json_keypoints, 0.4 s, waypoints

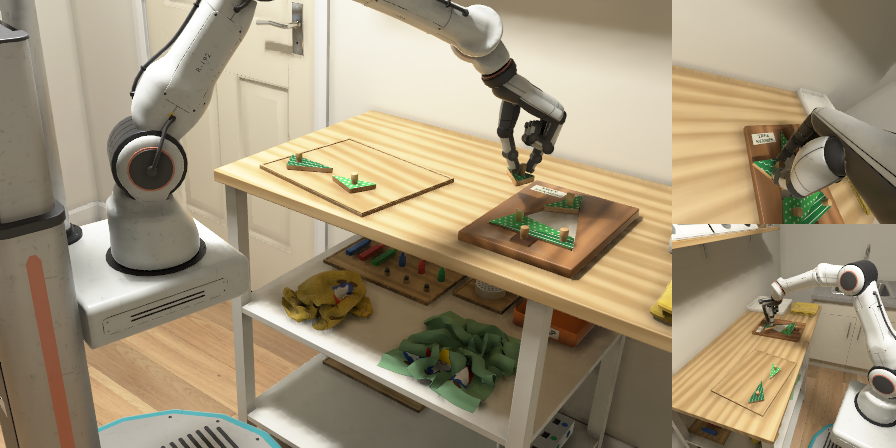R 743 -236 101, -2 -1 -100, 86 -50 -1, 2, tips 21 49 176, 23 80 179, 9 64 89, -14 60 79, -31 59 72. Camera -399 -1090 639, 55 71 -44, 79 -61 1
{"arm": {"points": [745.3, -235.0, 221.3, 733.4, -230.3, 101.5, 752.6, -241.5, 101.2], "thumb": [21.0, 48.7, 176.4], "index": [22.6, 80.2, 178.5], "middle": [9.5, 64.3, 89.0], "ring": [-14.1, 60.3, 79.4], "little": [-30.9, 59.1, 72.0]}}

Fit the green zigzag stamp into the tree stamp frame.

{"arm": {"points": [765.3, -320.7, 216.3, 755.0, -321.7, 96.3, 775.5, -322.7, 96.3], "thumb": [22.1, 58.1, 173.9], "index": [23.5, 71.2, 175.4], "middle": [9.4, 64.2, 88.8], "ring": [-14.3, 60.6, 78.9], "little": [-30.2, 58.7, 72.6]}}
